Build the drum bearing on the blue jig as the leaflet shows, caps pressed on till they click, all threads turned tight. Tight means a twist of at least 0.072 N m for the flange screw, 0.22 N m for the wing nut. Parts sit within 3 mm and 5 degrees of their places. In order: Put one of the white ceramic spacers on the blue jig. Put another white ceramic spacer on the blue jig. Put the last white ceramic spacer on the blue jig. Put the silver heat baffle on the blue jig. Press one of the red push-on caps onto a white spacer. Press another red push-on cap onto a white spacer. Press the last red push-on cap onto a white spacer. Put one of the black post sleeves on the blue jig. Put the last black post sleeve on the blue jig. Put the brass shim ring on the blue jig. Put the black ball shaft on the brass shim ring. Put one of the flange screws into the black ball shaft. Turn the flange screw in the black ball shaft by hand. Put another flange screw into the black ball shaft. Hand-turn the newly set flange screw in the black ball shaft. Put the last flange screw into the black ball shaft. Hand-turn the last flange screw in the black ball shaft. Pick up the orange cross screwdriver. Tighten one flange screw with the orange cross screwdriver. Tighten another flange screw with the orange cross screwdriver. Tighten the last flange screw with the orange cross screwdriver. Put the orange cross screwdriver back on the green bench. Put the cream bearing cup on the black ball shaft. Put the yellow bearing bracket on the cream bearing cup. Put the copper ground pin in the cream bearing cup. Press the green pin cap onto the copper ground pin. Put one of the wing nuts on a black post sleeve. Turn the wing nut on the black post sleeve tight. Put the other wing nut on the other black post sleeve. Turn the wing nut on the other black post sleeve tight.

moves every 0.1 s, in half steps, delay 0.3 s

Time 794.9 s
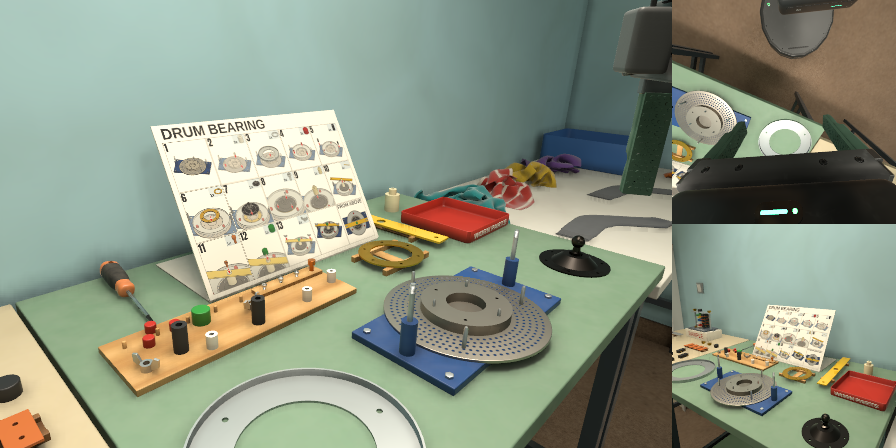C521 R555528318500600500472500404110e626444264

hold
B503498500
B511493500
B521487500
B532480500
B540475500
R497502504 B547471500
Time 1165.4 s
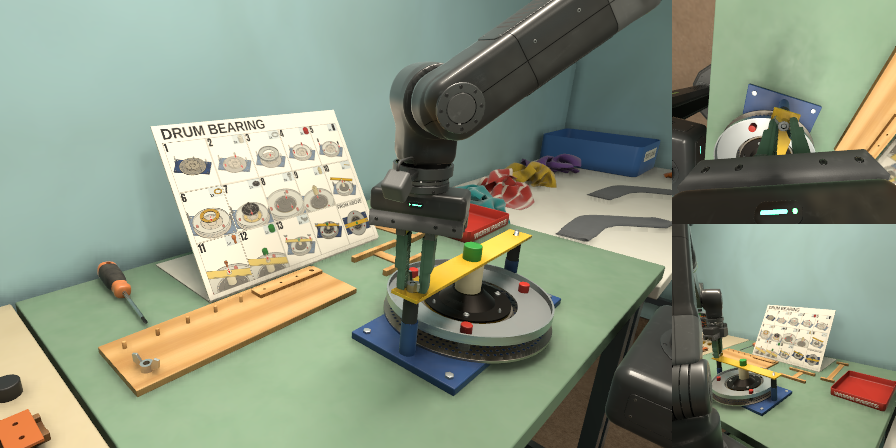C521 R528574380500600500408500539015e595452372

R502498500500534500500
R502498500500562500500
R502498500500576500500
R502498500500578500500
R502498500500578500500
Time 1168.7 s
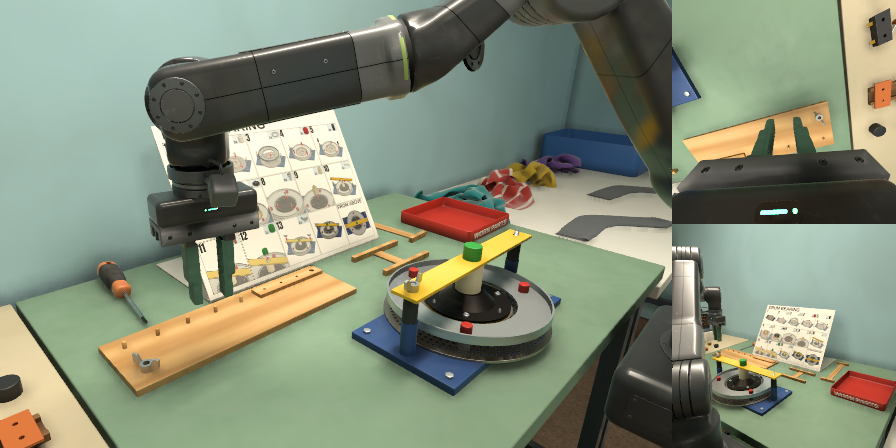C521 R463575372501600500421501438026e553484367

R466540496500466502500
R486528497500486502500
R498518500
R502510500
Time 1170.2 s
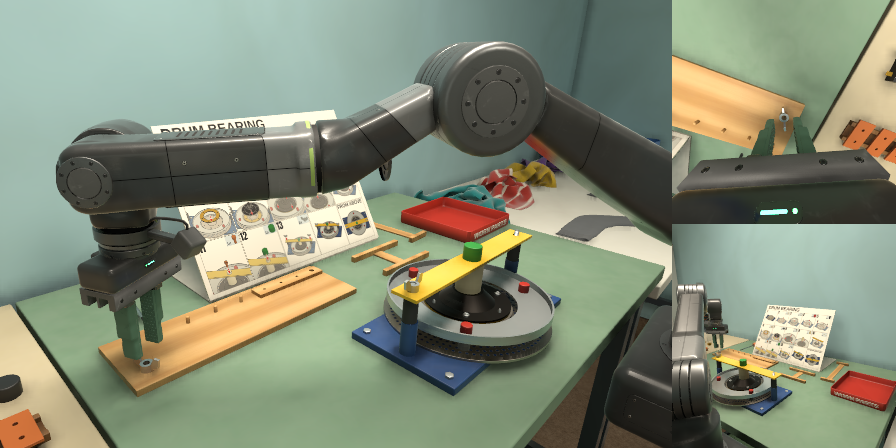C521 R445590369500600500466500406026e536513364

hold
R504512501
R504526501
R502528500
R502522500
R502516500
R502508498500500500474
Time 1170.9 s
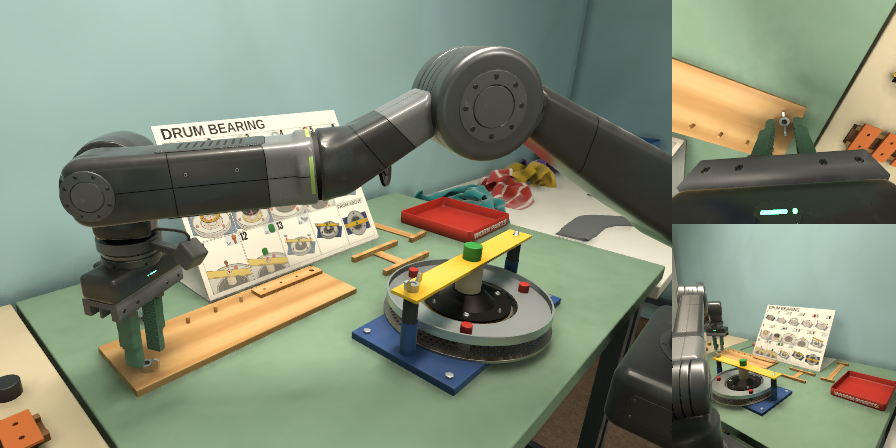C521 R445594370500600500466500406026e536514364

R502502498
hold
hold
R506492501
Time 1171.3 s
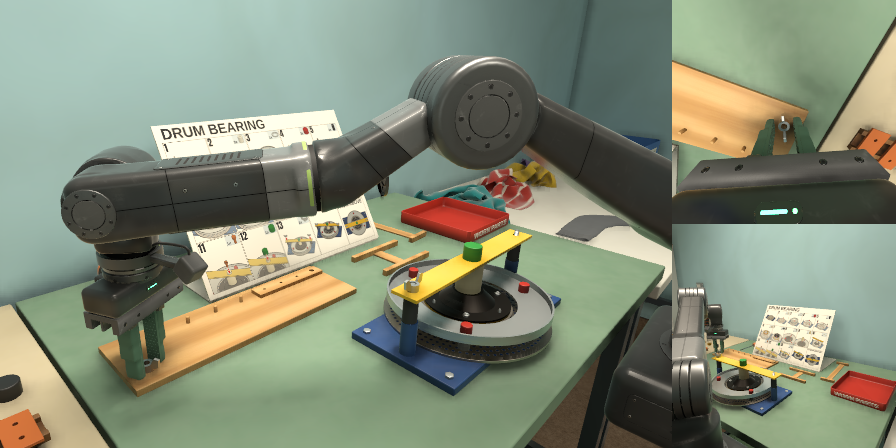C521 R445598369500600500466500406022e535516364

R515472507
R532450514
R560438526
R588438539
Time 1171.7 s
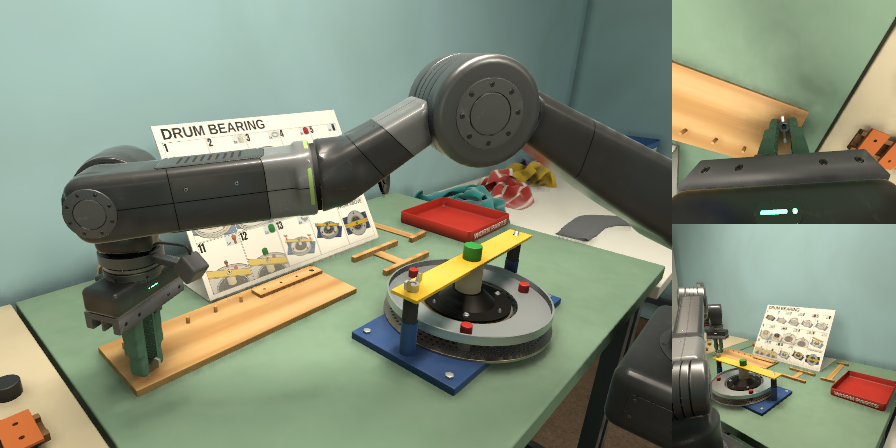C521 R446597370500600500466500406014e535516364

R603442546
R607450549
R609456549
R611460550
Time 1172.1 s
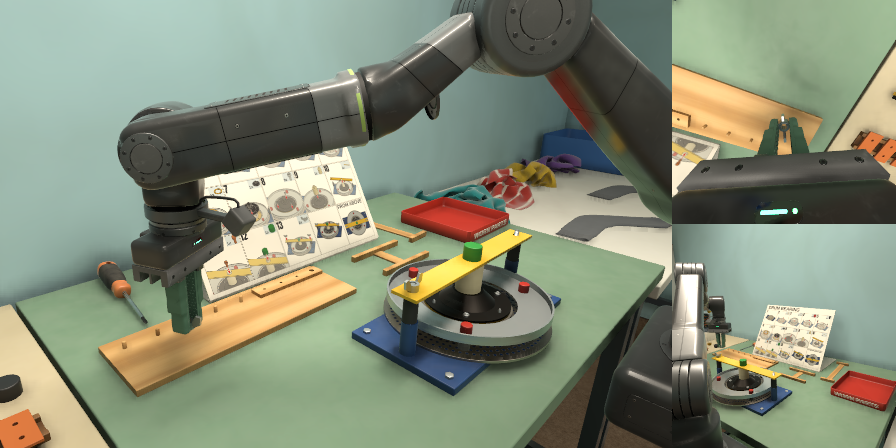C521 R460584376500600500466500406014e545495367

R611464550
R611466550
R611468550
R613470550
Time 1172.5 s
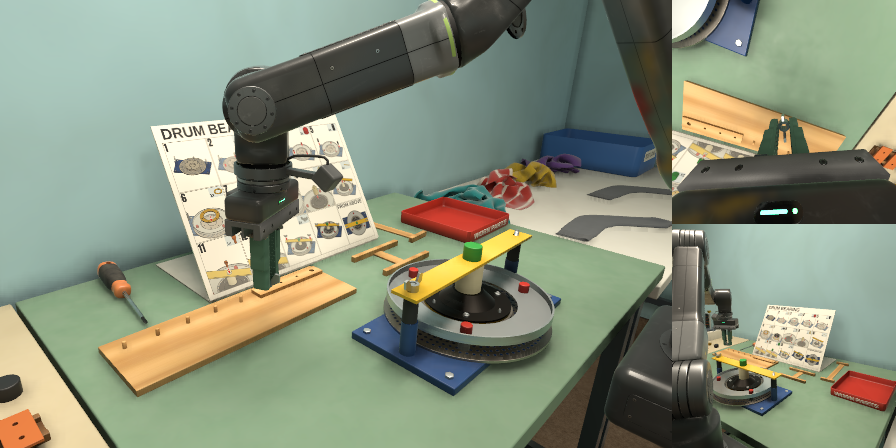C521 R484575387500600500466500406014e562474373

R613472550
R612474552
R612476552
R612478552
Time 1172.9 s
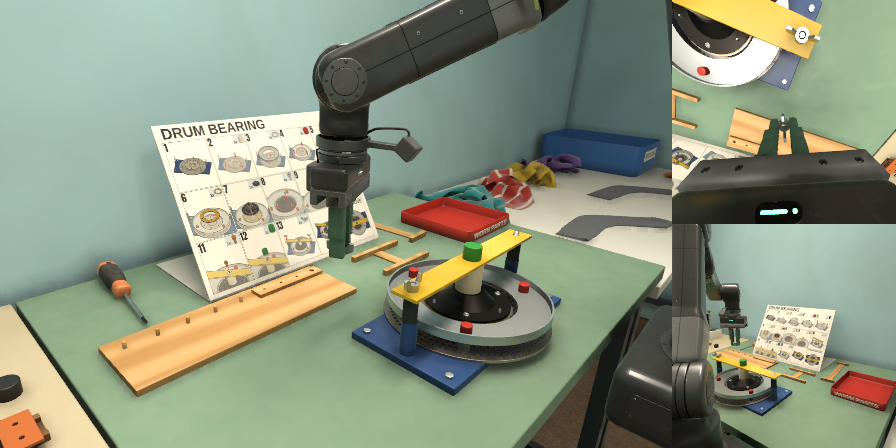C521 R508569398500600500466500406014e580460378

R614480552
R614484552
R612486552
R612490552
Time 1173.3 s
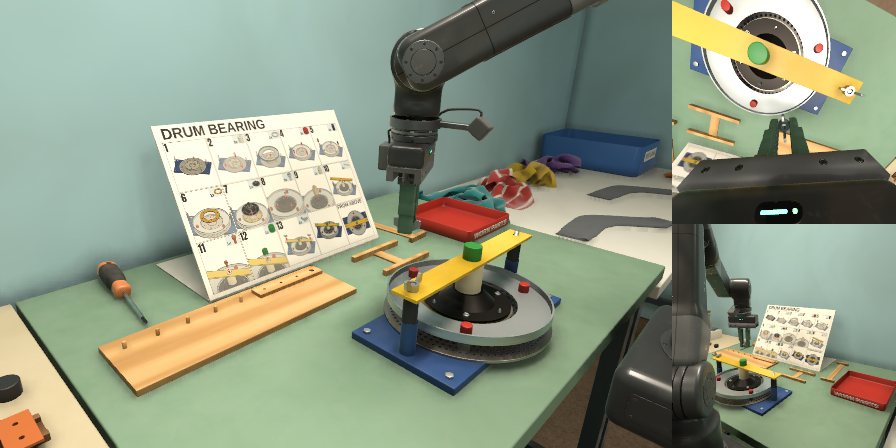C521 R533564409500600500466500406014e599451382

R614494552
R612500552
R603512548
R587522543
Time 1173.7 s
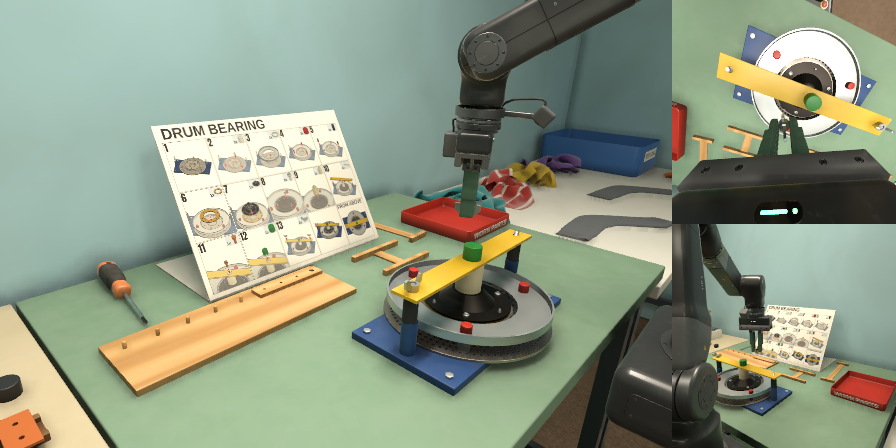C521 R557562420500600500466500406014e617446383

R557530529
R528532515
R509526506
R502516502500500500500
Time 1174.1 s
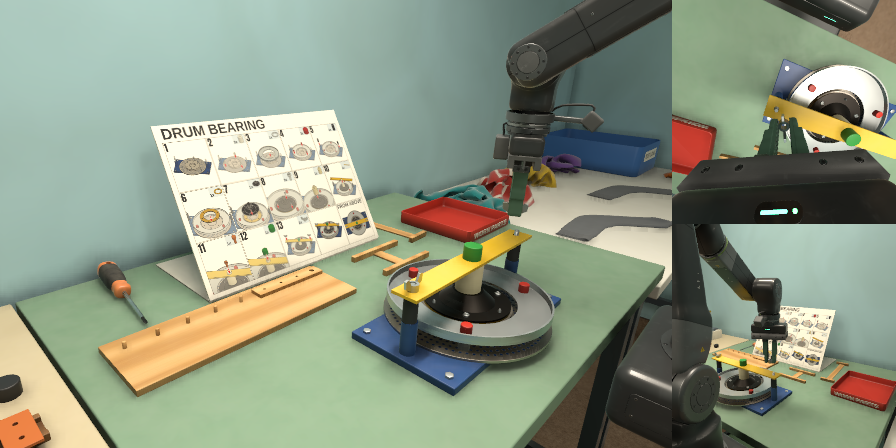C521 R579565430500600500466500406014e627444382

hold
R500502500
R500500500
hold
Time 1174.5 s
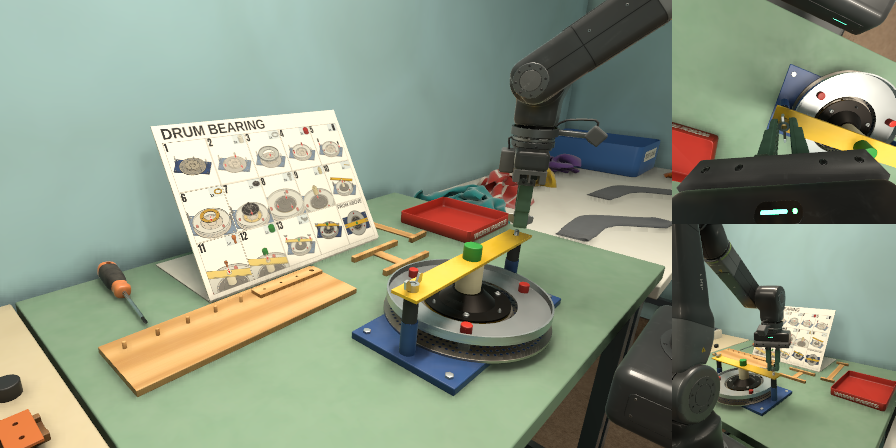C521 R581570431500600500466500406014e624445384

hold
hold
R498500500
R498502500
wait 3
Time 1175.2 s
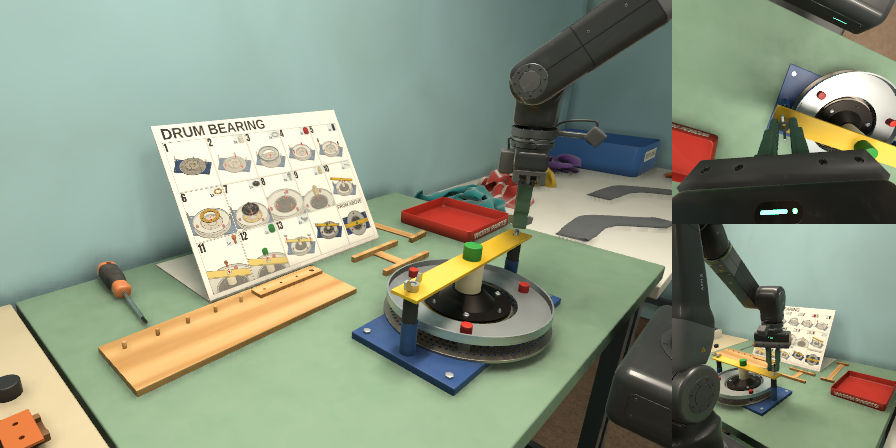C521 R580570431500600500466500406014e624445384

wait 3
R500500500
R500502500
R500504500
R500508498
R500510498
R500510500
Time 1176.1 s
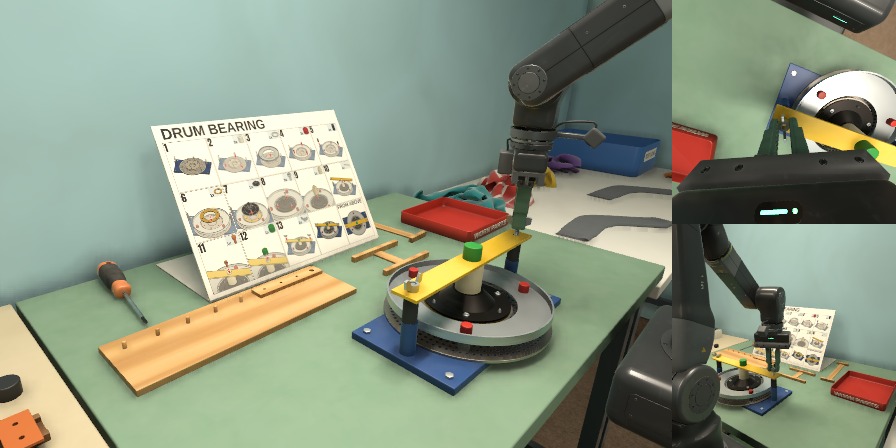C521 R580571431500600500466500406014e623445385

R502508500
R500500500
hold
hold
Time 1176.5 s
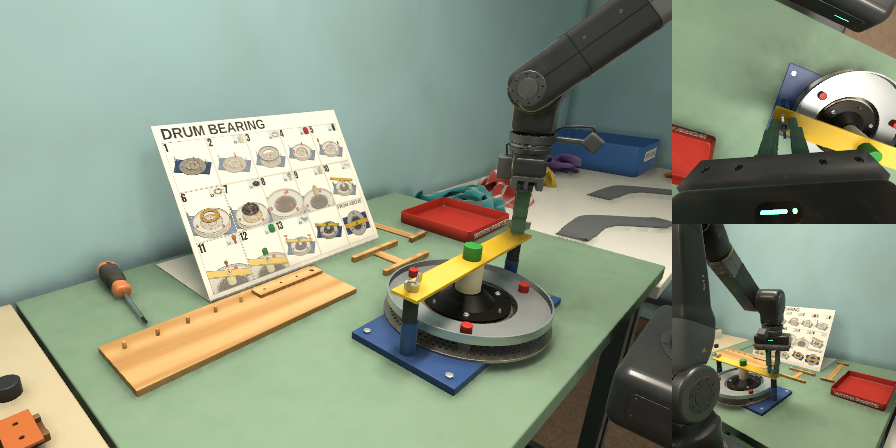C521 R580573431500600500466500406014e622445386

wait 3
R502500500500548500500
R502500500500586500529
R502500500500562500500
R500500500500522500500
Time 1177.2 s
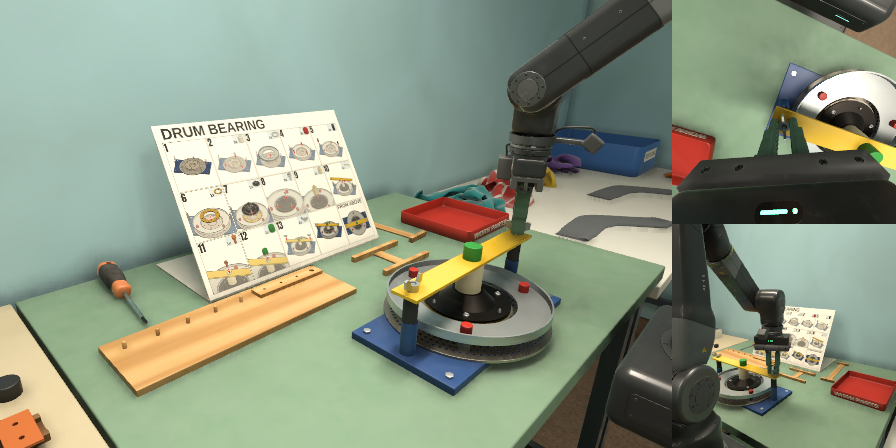C521 R580573431500600500462500408014e622445386

hold
hold
hold
R502498500
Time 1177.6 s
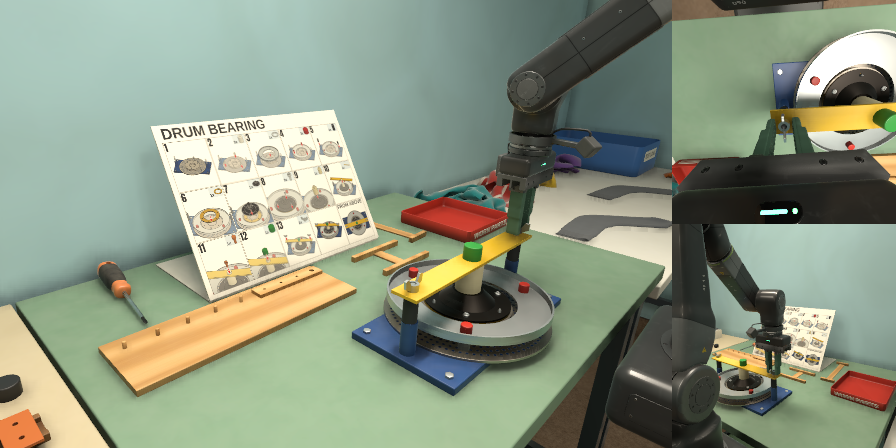C521 R580573431500600500430500428033e622445386

R506498503
R508498510
R500500522
R490500533500502500500
R493500537
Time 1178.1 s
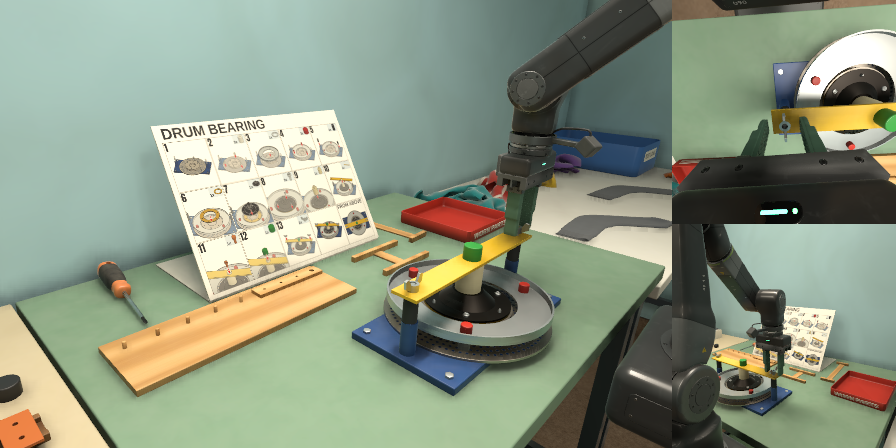C521 R580573432500600500430500428043e622445386

R506500534
R520498524
R532500514
R539500499
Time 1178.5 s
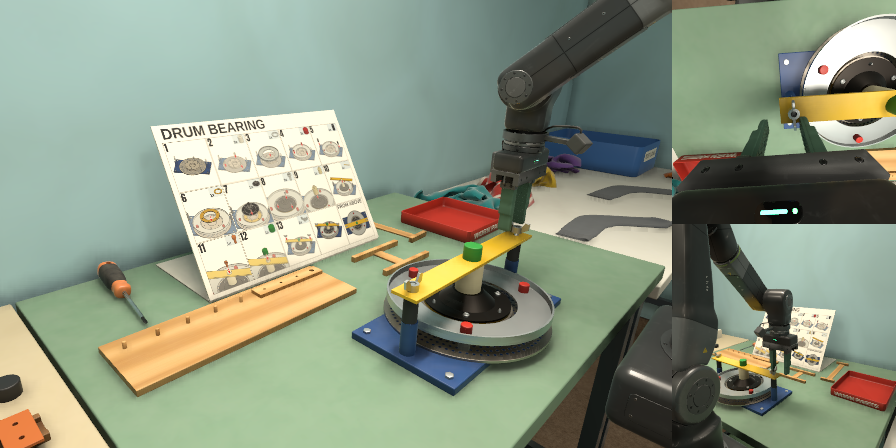C521 R580573438500600500430500429043e619446389

R540500485
R532500472
R525500464
R510498461
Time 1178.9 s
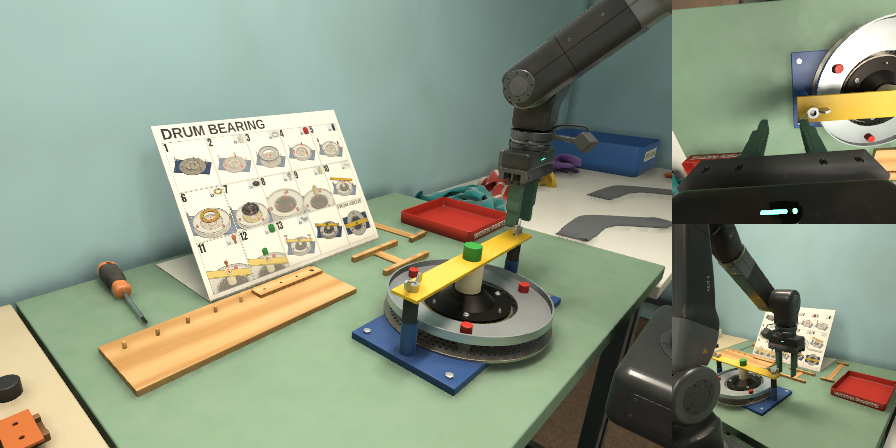C521 R585573441500600499430500429043e621446390

R495500464
R481500472
R468500484
R462500499
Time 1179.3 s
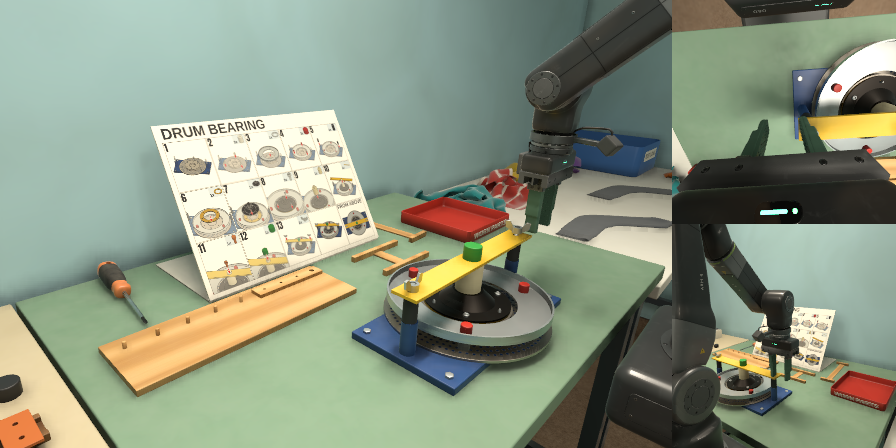C521 R590573434500600500430500429043e626445385

R463500513
R468500527
R477500536
R490500539
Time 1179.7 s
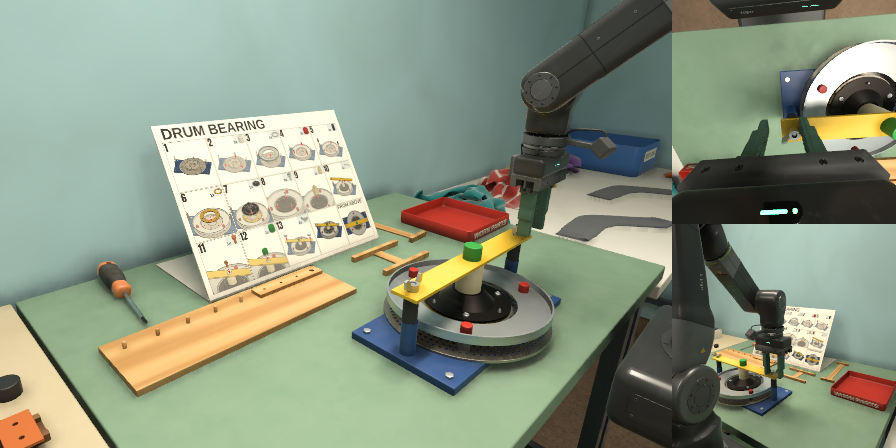C521 R584573431500600500430500429043e624445385

R508500534
R522500525
R532500514
R539500499
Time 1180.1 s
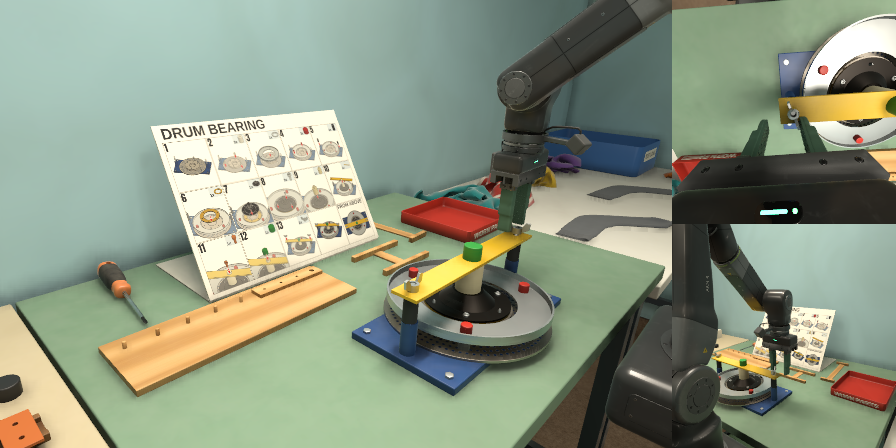C521 R580573438500600500430500429043e619446389

R540500485
R532500472
R525500464
R510498461
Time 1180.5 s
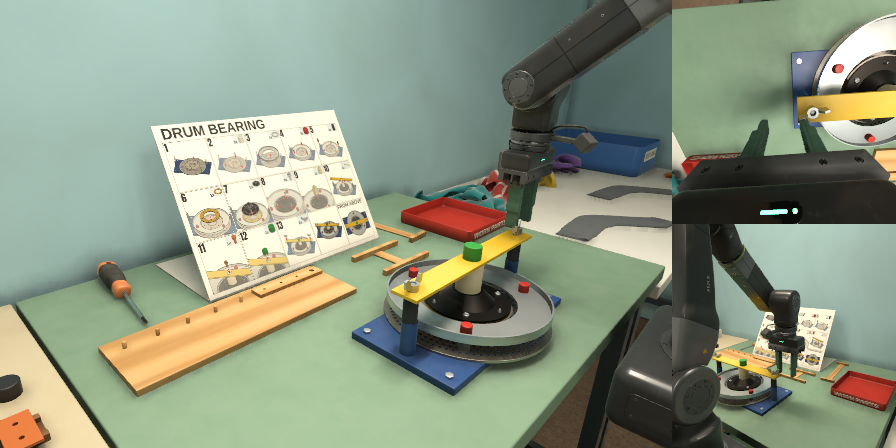C521 R585573441500600500430500429043e621446390

R495498464
R479500473
R468500484
R464500499
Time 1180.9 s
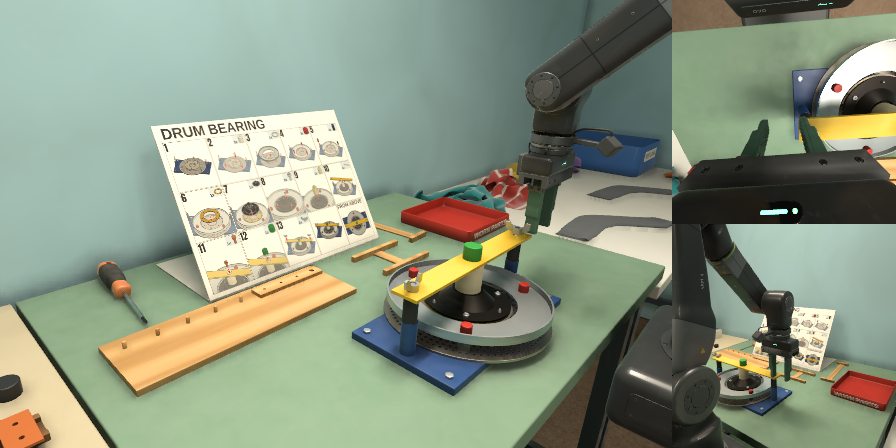C521 R590573434500600500430500429043e626445385

R463500513
R468500527
R475500536
R493500537
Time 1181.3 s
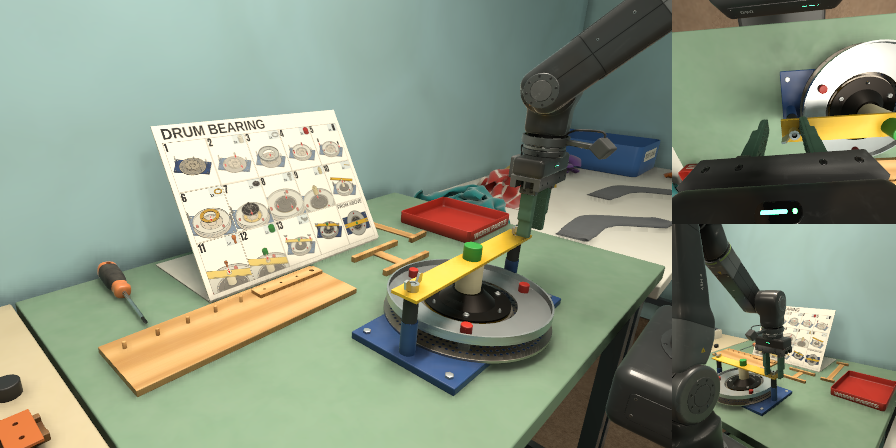C521 R584573431500600500430500429043e624445385

R508500534
R522500525
R532500514
R539500499
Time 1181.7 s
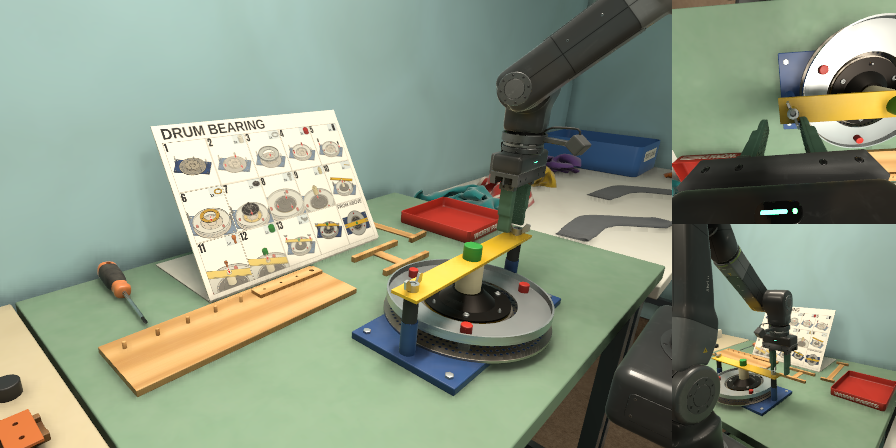C521 R580573438500600499430500429043e618446390

R540500485
R532500473
R525500464
R511500461
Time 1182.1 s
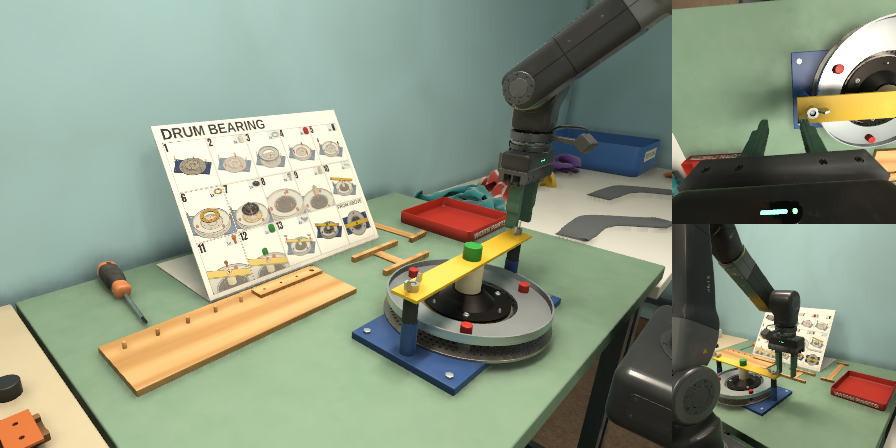C521 R585573441500600500430500429044e620446390

R495500464
R479500473
R469500482
R464500499
